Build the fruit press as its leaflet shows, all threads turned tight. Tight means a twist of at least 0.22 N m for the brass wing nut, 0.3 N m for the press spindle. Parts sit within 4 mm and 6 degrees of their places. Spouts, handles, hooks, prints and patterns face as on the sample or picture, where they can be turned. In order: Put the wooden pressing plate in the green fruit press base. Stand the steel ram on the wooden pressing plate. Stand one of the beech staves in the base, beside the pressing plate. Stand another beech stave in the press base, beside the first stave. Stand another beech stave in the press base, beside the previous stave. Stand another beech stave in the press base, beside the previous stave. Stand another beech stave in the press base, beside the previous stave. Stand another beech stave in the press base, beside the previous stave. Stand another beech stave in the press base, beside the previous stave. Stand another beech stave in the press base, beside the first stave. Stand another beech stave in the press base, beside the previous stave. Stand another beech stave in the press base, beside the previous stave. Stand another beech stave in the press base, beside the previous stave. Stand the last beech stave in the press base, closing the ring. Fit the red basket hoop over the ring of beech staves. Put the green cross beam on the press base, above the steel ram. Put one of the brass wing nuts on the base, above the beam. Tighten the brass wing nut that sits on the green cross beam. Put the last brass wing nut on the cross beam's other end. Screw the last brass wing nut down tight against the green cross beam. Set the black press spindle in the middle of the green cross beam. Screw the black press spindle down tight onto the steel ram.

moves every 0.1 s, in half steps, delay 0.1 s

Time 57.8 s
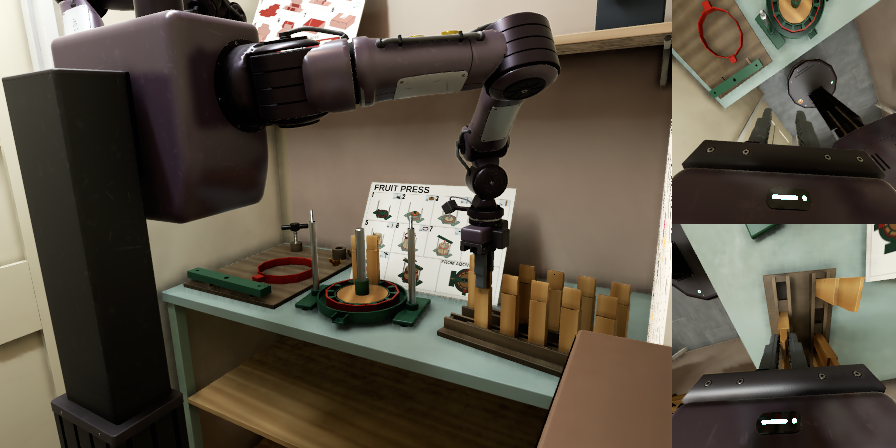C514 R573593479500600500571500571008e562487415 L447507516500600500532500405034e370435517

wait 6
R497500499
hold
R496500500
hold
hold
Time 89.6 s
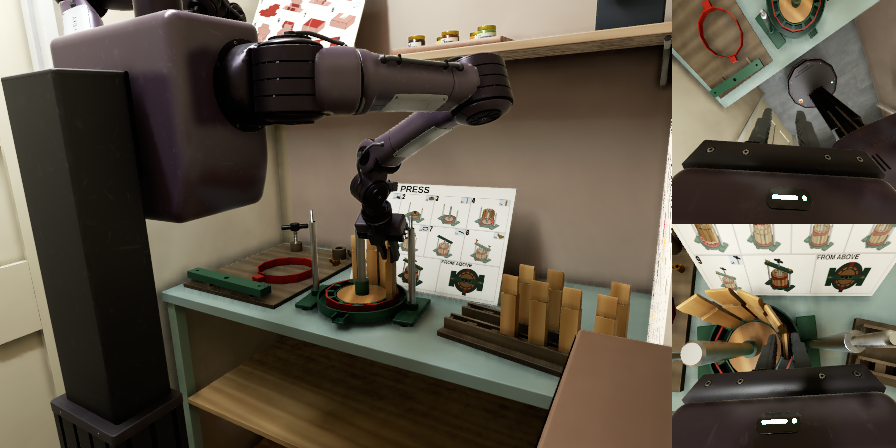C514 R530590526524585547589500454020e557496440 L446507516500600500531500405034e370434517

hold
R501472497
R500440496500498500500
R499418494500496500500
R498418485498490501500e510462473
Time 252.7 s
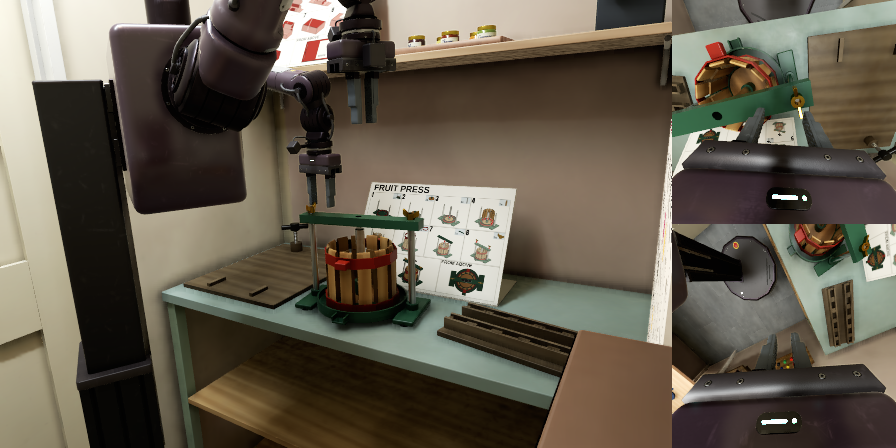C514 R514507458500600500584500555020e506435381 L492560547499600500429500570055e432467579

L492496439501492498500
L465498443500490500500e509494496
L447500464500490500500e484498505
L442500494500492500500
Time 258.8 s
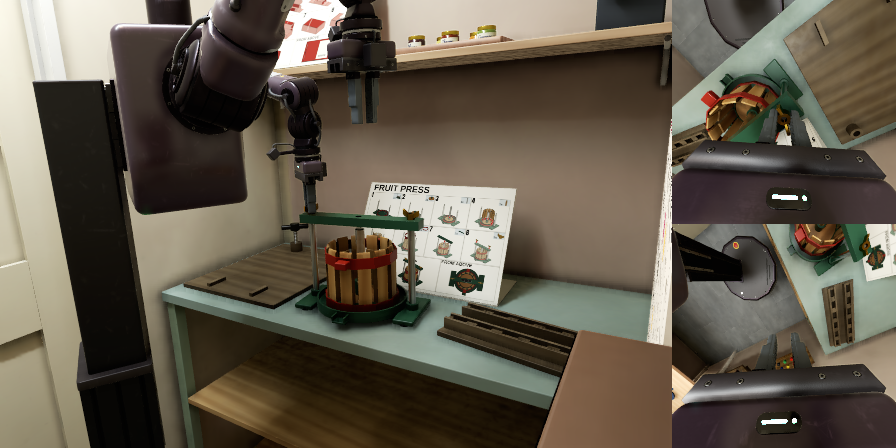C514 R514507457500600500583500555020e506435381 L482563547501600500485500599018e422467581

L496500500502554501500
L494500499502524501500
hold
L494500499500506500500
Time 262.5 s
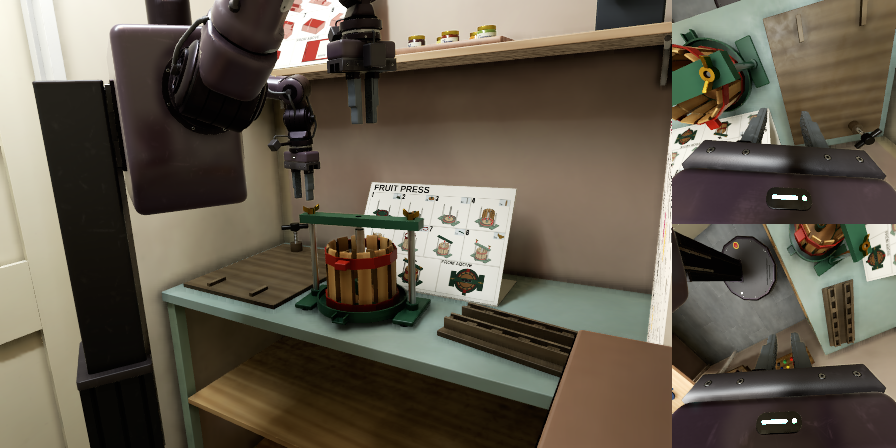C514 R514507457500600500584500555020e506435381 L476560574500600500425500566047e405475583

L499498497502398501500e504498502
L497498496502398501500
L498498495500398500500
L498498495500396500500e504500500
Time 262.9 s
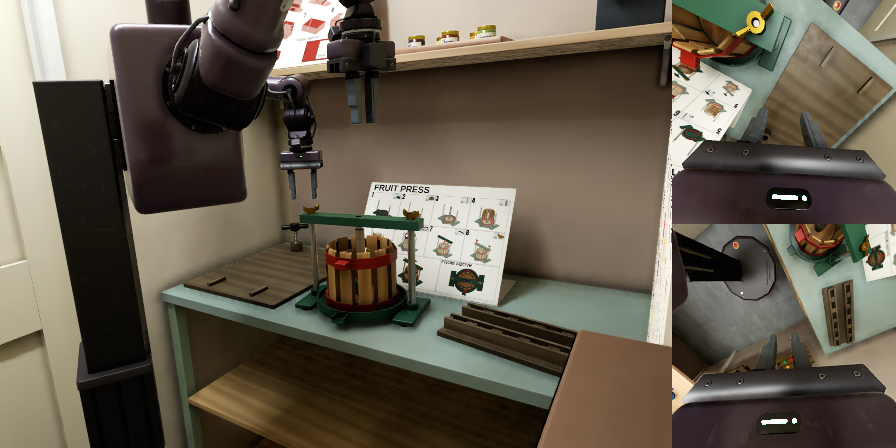C514 R514507458500600500584500555020e506435381 L476560574500600500400500494047e405476583

L499498497500398500500
L499498497500398500500
L498502504500402500500
L496518528500430500500e502504501
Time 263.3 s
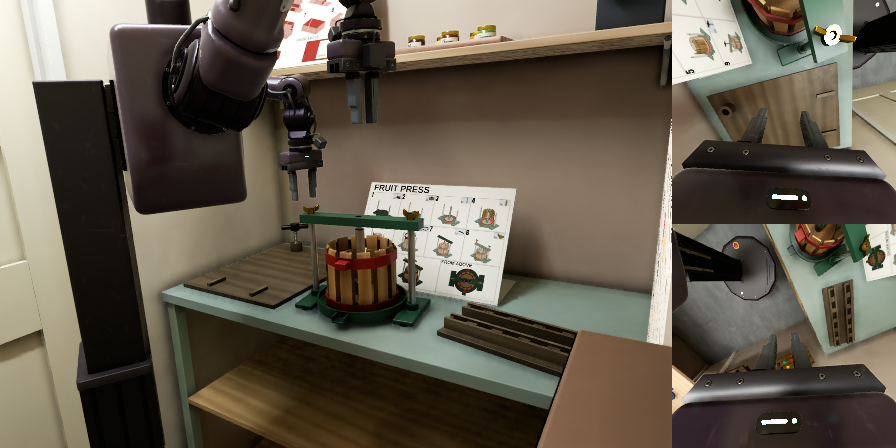C514 R514507457500600500584500555020e506435381 L476560574500600500433500426047e404477583

L494536554500460500500e502506501
L492550570500472500500e501510503
L490556577500472500500e507516504
L490556581503470499500e509522505
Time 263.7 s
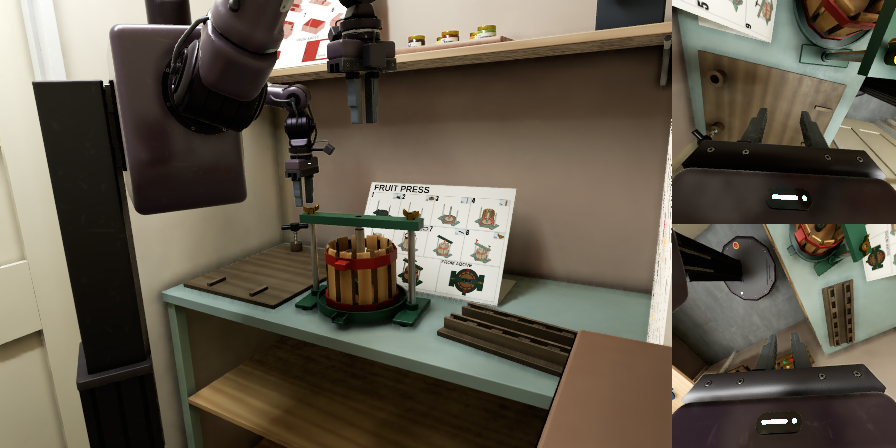C514 R514507457500600500584500555020e506435381 L475569587500600499461499408047e404479584

L489552583503470499500e513524505
L487542586501468498500e516522504
L488534589500468496500e512520504
L487524591499470488500e504520502
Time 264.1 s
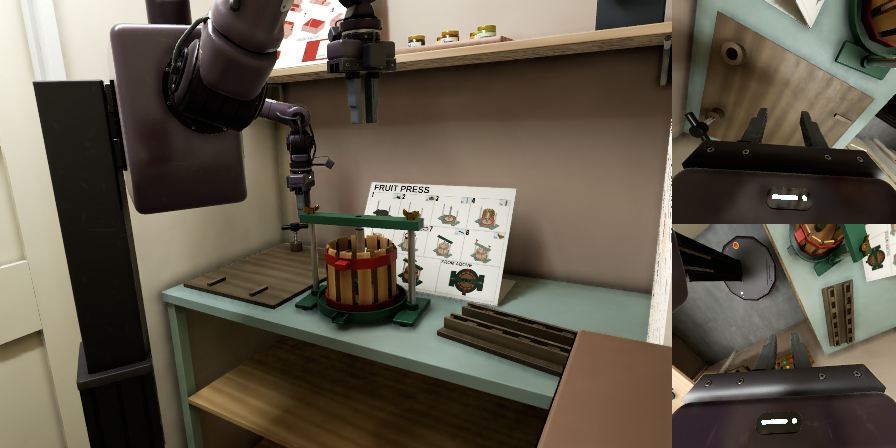C514 R514507457500600500584500555020e506435381 L473580606501600500484500401047e407485584

L482518593500470487500e499518502
L477510594501470485500
L474504595502470483500
L471506596504468484500
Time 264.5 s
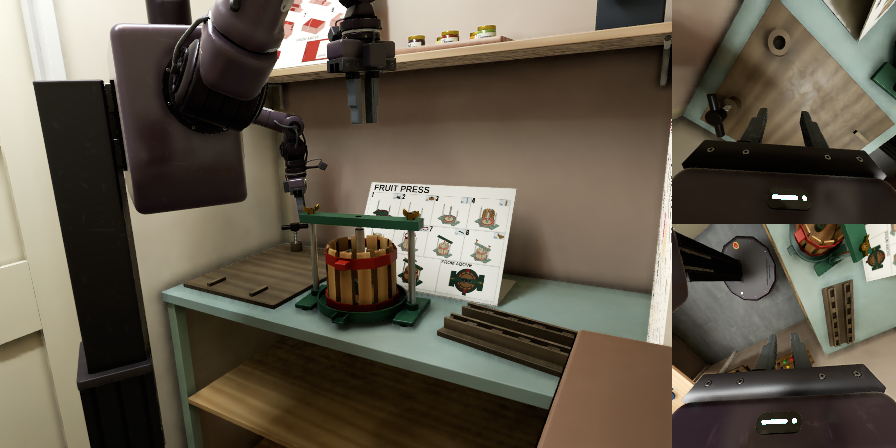C514 R513507458500600500584500555020e506435381 L469584628511599500507500400047e405488585

L470510593503468486500
L472518590503470486500
L473526583505472487500
L479528564506480489500
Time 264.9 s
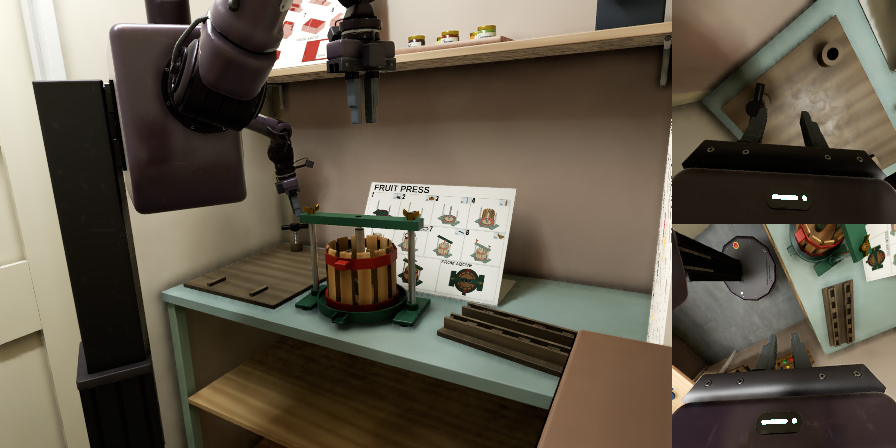C514 R514507457500600500584500555020e506435380 L462587649521598506530499405047e410492585

L487524541503488495500
L493514517
L497502501
L498496495503500499500
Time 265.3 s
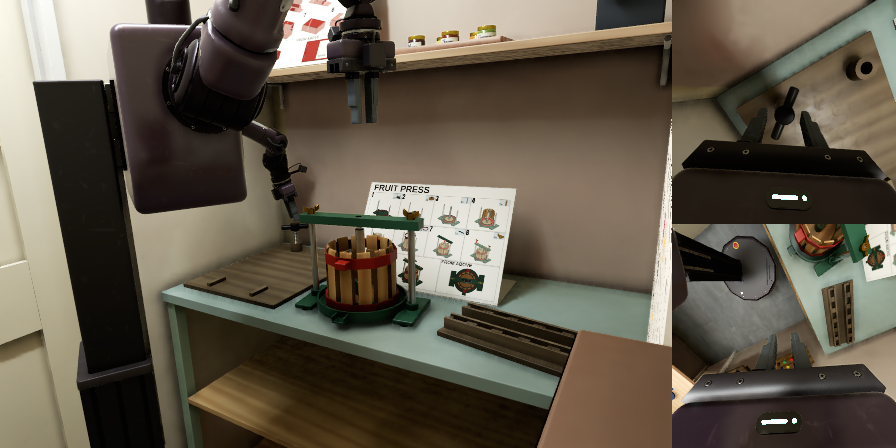C514 R514507458500600500584500555020e506435380 L460592657524597509538499407047e414496585

hold
hold
L499520497
L500542496
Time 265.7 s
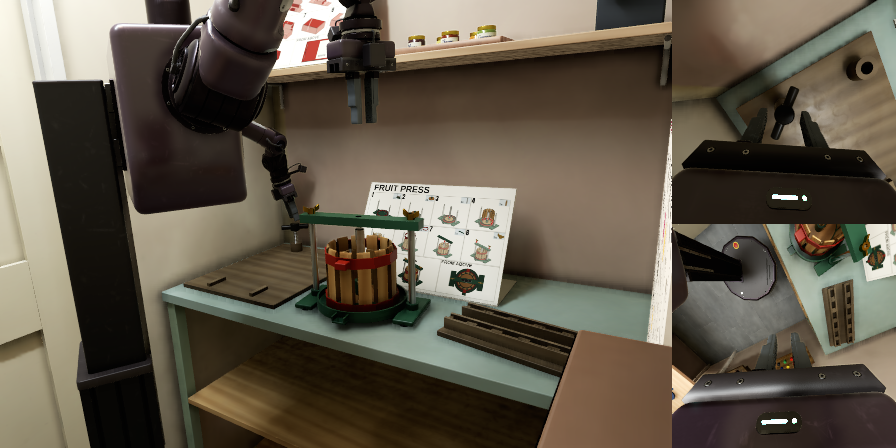C514 R513507457500600500584500555020e506435380 L460592657525596510538500407047e414496585

L499544493
L498532495
L498514495
hold
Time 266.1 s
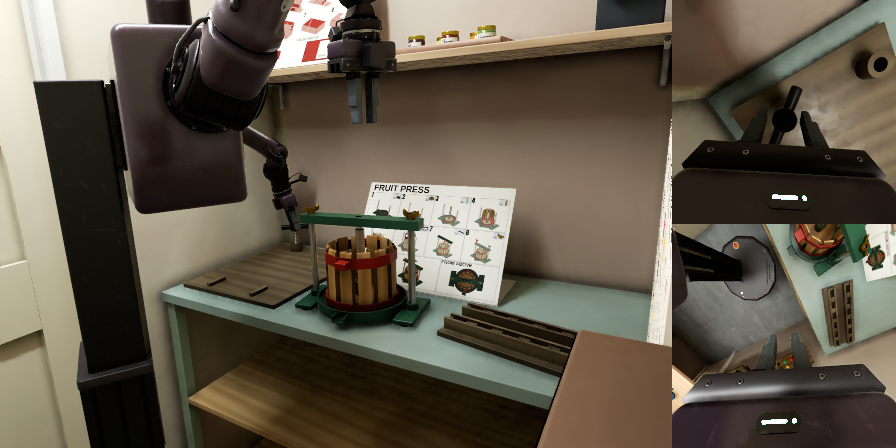C514 R514507458500600500584500555020e506435380 L460602656524597510537500407047e417501584

hold
L497498496500500500460
L497498496500500500460
L500498496500500500460
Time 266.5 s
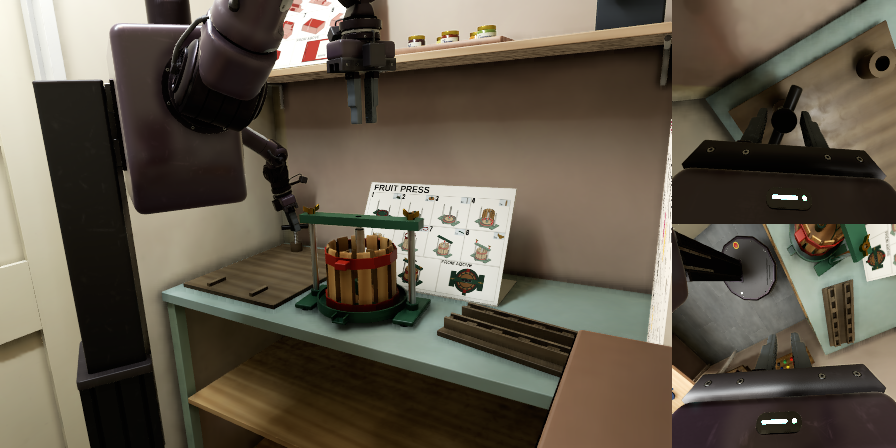C514 R513507457500600500584500555020e506435380 L460602656524597510537500407047e417501584

hold
L497496496500500500466
hold
hold
hold
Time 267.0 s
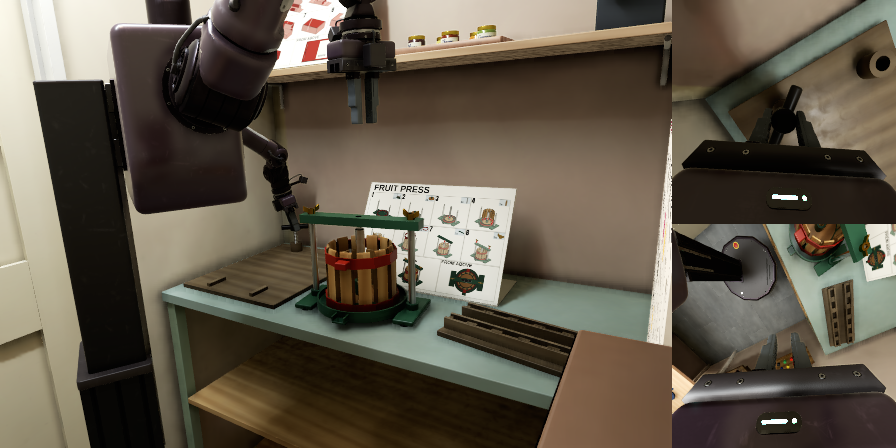C514 R514507457500600500584500555020e506435380 L460602656524597509537500407033e417501584

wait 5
L499494493
hold
hold
hold
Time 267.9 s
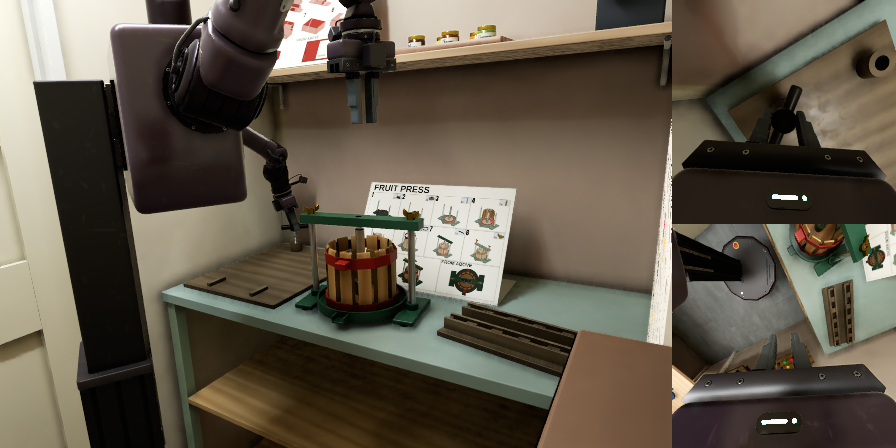C514 R514507458500600500584500555020e506435380 L460602656524597509538500407033e416500584

L500464496
L500432496
L505416491e481454501
L512416482
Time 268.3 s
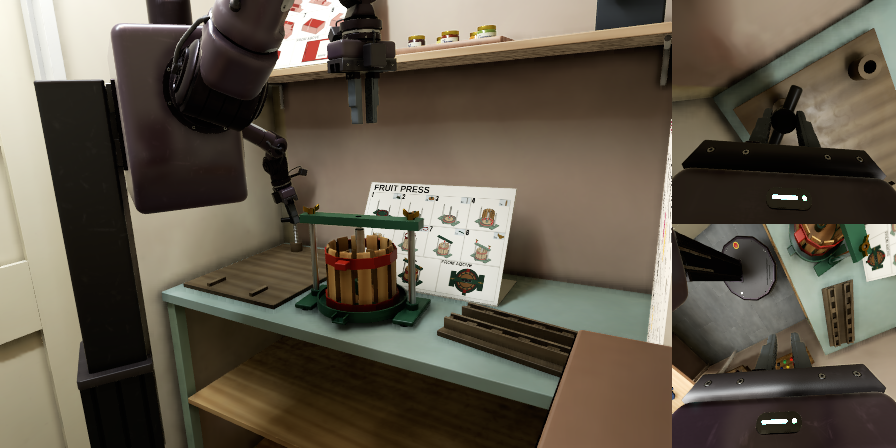C514 R514507458500600500584500555020e506435380 L461590656524597510537500407033e411494585

L535434460
L557462437
L566490424
L565506417
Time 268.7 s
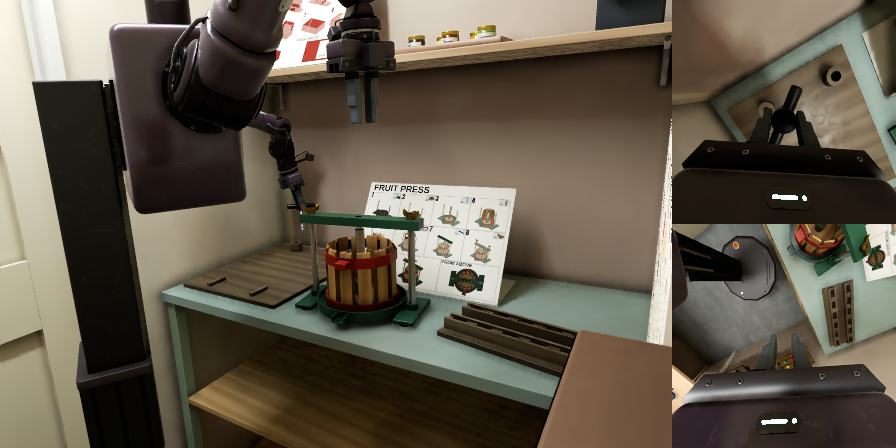C514 R514507457500600500584500555020e506435380 L471582644524597510538500407033e406489585

L560514414500500500500
L553514410
L547510405e504496500
L541502402
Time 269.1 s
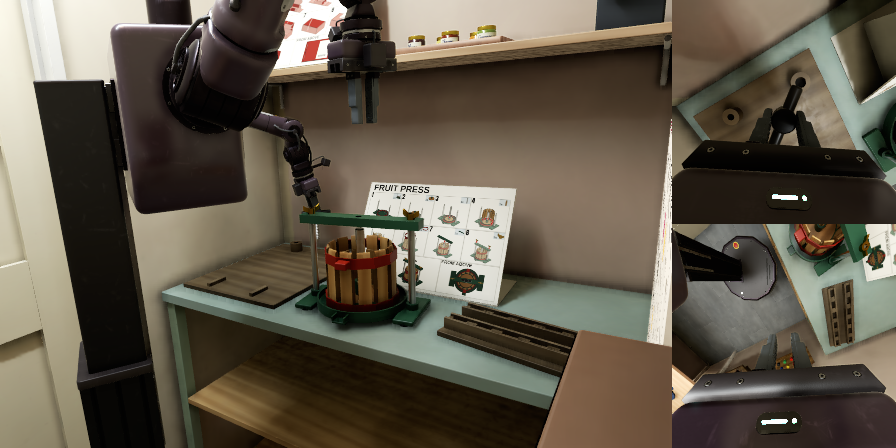C514 R514507458500600500584500555020e506435380 L484585625524597510538500407033e406490585

L534494400
L526488398
L518476399
L514468398
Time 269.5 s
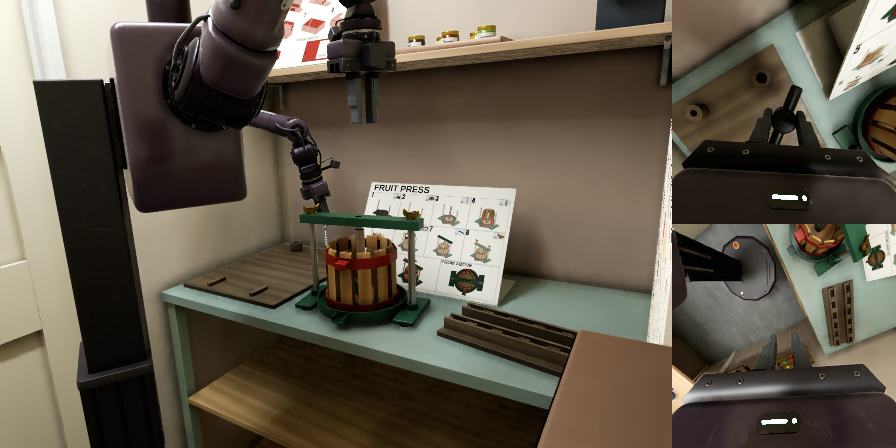C514 R514507457500600500584500555020e506435381 L490583603524597510538500407033e404490584

L510460401
Re503502504 L509454403e509486500
L507448406500508500500e513482500
L508442409500514500500
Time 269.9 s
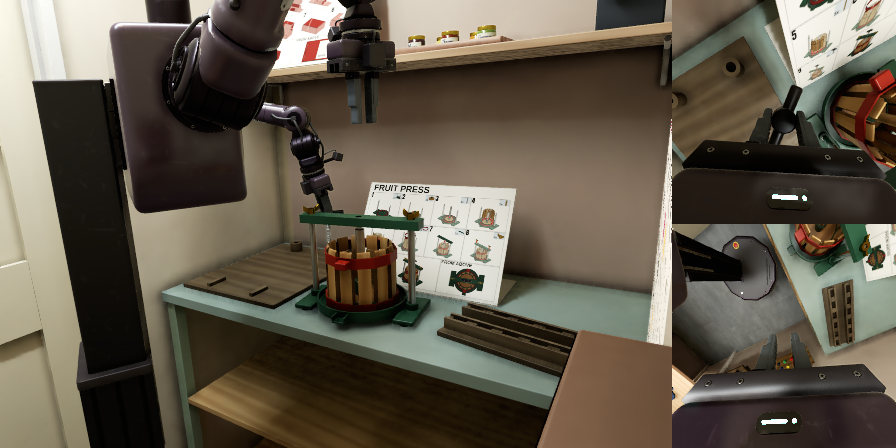C514 R514507457500600500584500555020e506435381 L492573582525596510536500407033e404487584

L510436414499518502500
L511428420499522502500
L516424424500522500500
L521422427498522499500e538466498
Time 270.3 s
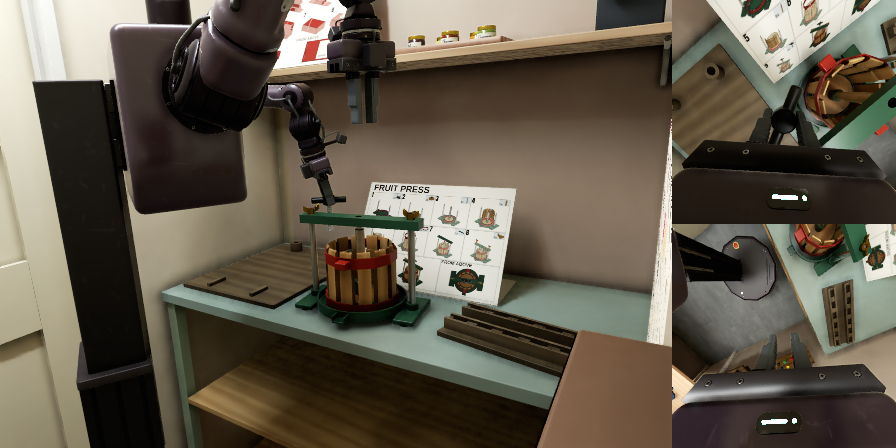C514 R514507457500600500584500555020e506435381 L495559565525597506521501402033e409483584

L525420432498520499500e542448493
L531420435500516500500e551430486
L535426430500510500500e558416477
L540438426500504500500e563414468
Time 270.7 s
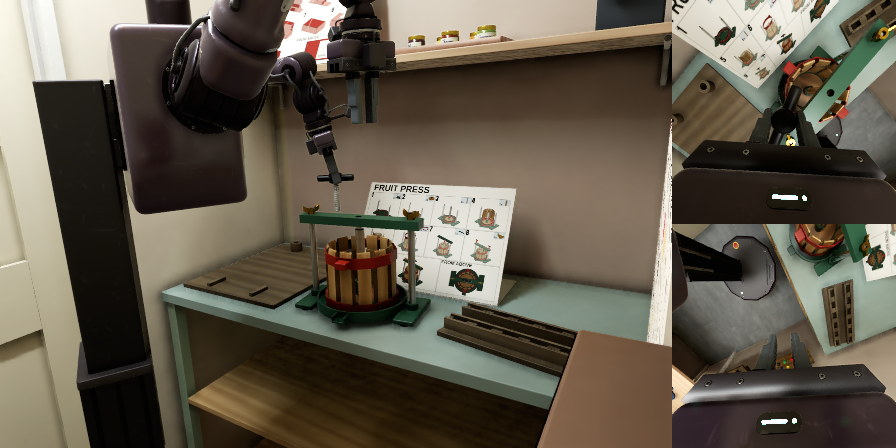C514 R514507458500600500584500555020e506435381 L502542551526597503510500400033e419469582

L544466419e574434465
L545496417e582462467
L534518432e571486474
L522524455
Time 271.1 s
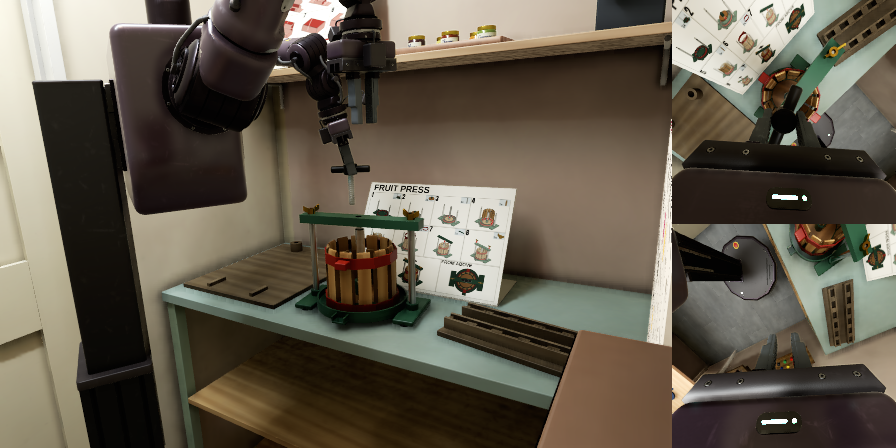C514 R514507457500600500584500555020e506435381 L511540534525597503509501400033e434459575

L508516477
hold
hold
hold
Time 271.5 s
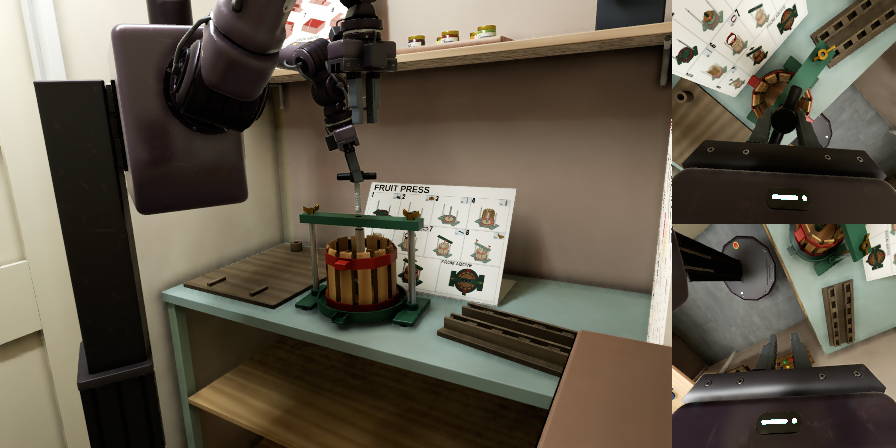C514 R514507457500600500584500555020e506435381 L512542531526597502509500400033e437459574

hold
hold
L500500500
L499500502
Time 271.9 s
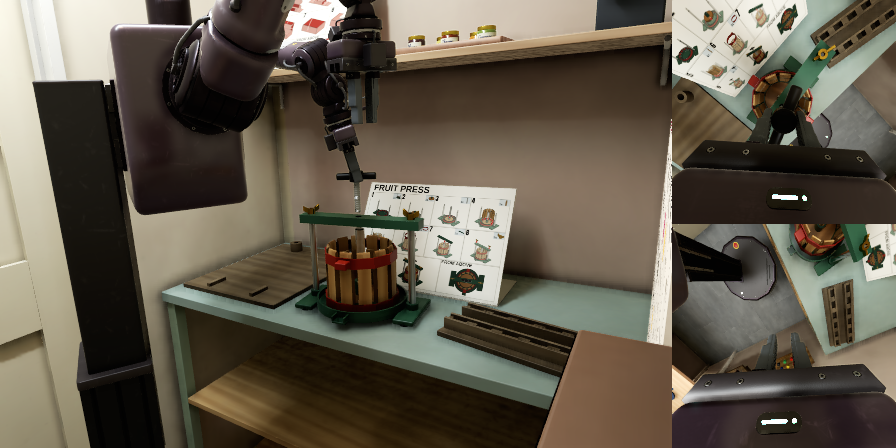C514 R514507457500600500584500555020e506435381 L513542531526597502509500400033e437459574

hold
hold
hold
hold
L498504499
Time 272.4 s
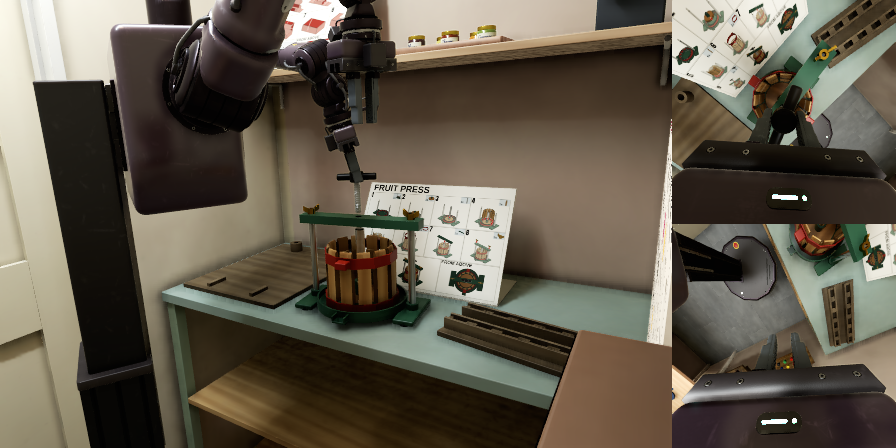C514 R514507457500600500584500555020e506435381 L512543532526597502509500400033e437459574

L500510500499500502500
L498512499
L498510499
L498506499
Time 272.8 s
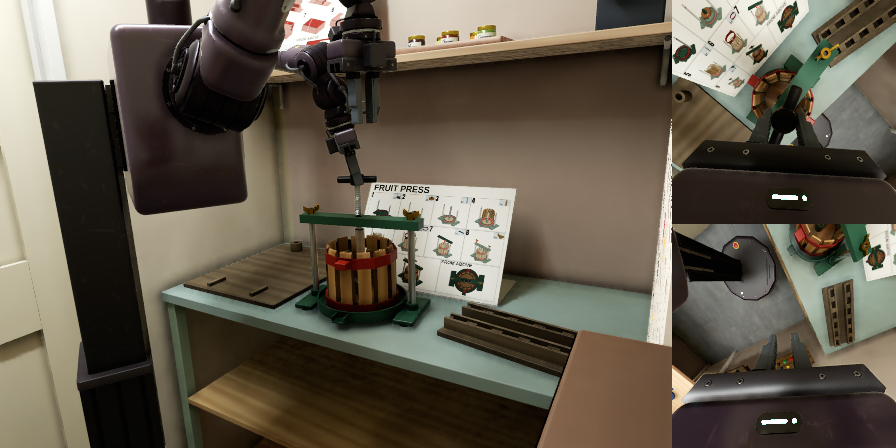C514 R514507457500600500584500555020e506435381 L513545532525597502509500400033e438461574

L498502499501502498500
L498504499500516500500
L498504499500532500500
L498504499500540500500
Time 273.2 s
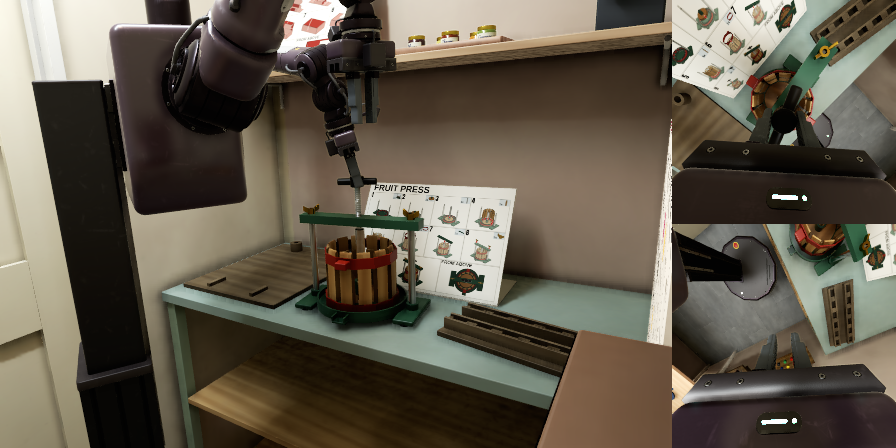C514 R513507457500600500584500555020e506435381 L513545532525597500501499400033e437461575

L496504498500540500500e488500505
L496504498500540500500
L496504498500538500500
L496504498500524500500
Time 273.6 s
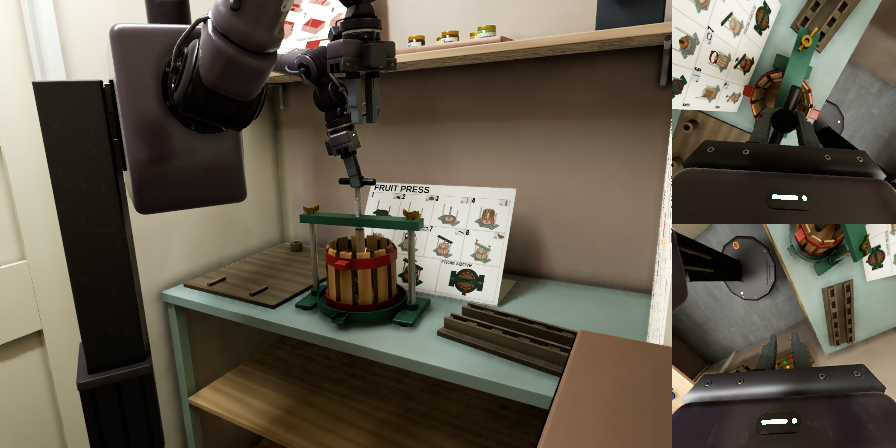C514 R514507457500600500584500555020e506435381 L513546531524597492472499404033e435462576

hold
hold
L498498499
L498494499
hold
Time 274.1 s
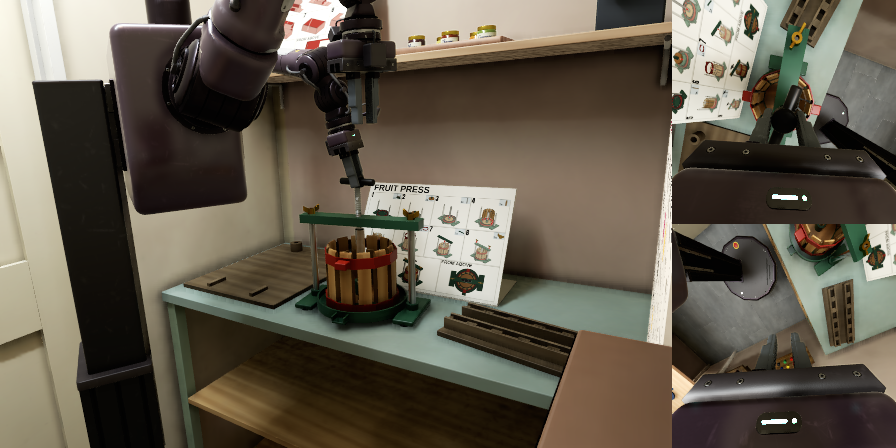C514 R514507457500600500584500555020e506435381 L513546531524597491465499406033e434462576

L498492499
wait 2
L498494499500500500540
L498494499500500500540
L498494499500500500540
L498494499500500500540
L496494498500500500540
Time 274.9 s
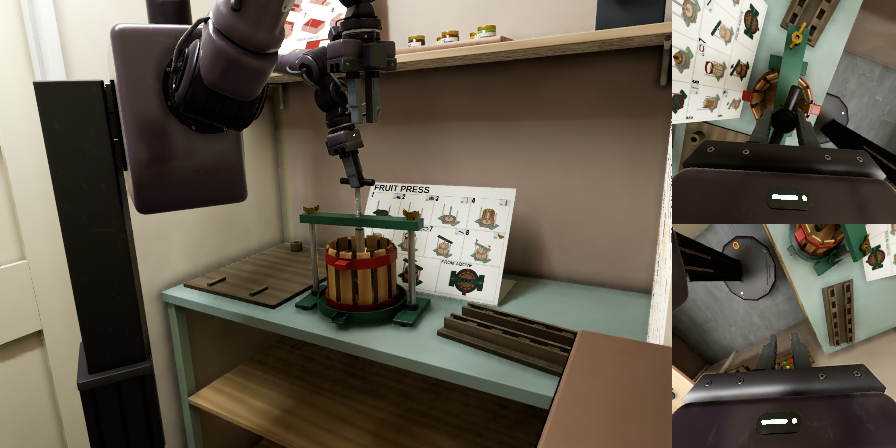C514 R514507457500600500584500555020e506435381 L513545531524597491465500406042e434461576

L496500500500500500538
hold
hold
hold
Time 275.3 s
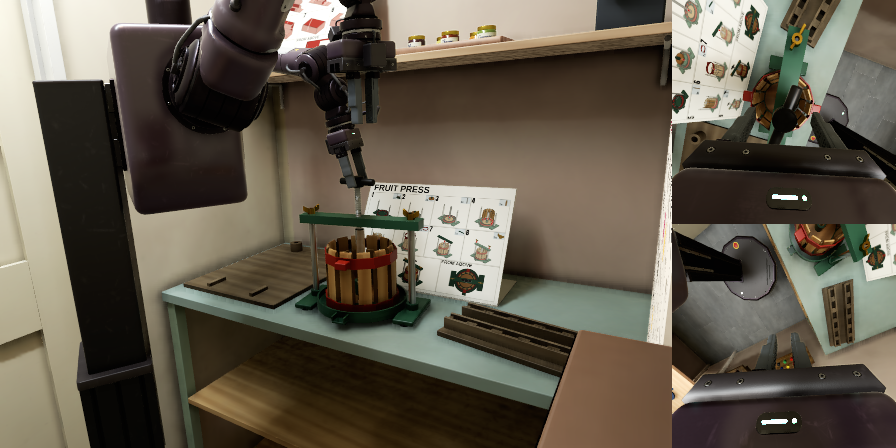C514 R514507457500600500584500555020e506435381 L513545532524597491465499406088e434462576

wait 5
L496498498
hold
L496498498
hold
hold
L496500498506500514500
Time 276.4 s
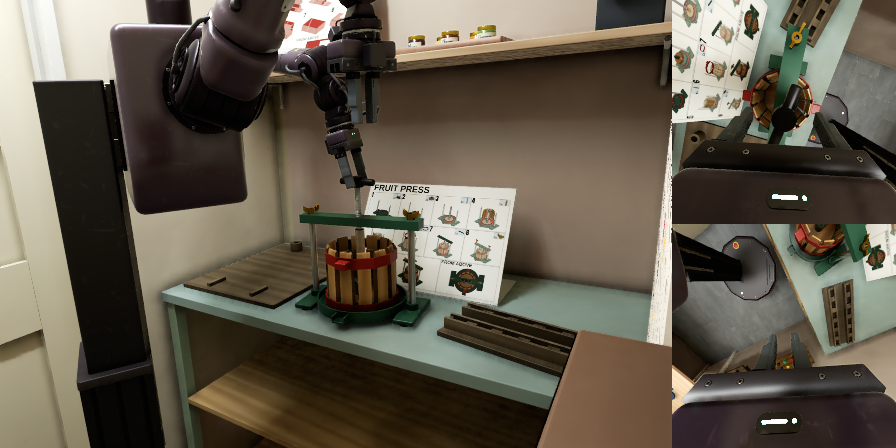C514 R514507457500600500584500555020e506435381 L512545531524597491465499406088e434462576

L494502499511500526500
L496502498512500532500
L500500491512500529500
L523496458508498518500e576482443
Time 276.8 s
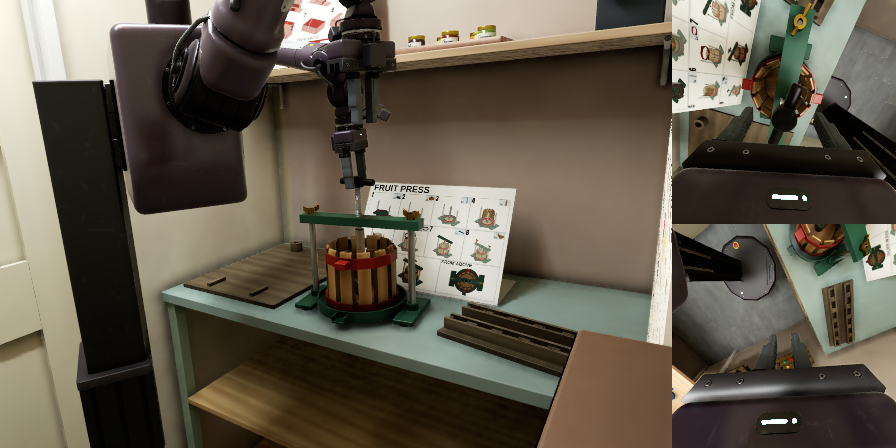C514 R514507457500600500584500555020e506435381 L512545531503600499465500406088e448457568

L539496423e576488439
L519496410500496500500e552484446
L480498419e522480464
L440498447e490486497
